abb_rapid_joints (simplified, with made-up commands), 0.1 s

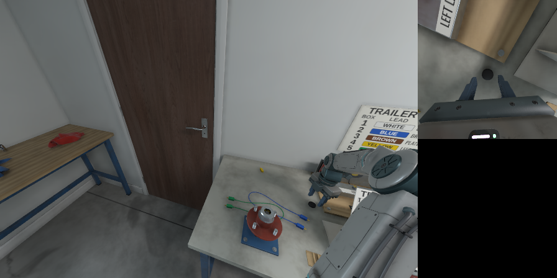R joints 53 39 26 94 -19 52 53, 508 -314 52, 0 1 -100, -96 -28 -1, 48. Torso joints 455. Base. Camera 13 157 669, 85 7 -53, 8 -100 0
MoveAbsJ [53.4,38.6,25.9,93.7,-19.3,52.4,53.4], v10, fine, tool0;
g_MoveTo 47.7;
Set_torso [454.9];
Set_base [0.0,0.0,0.0];

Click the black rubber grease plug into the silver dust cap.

MoveAbsJ [52.6,40.2,24.9,94.8,-20.0,49.7,54.1], v150, fine, tool0;
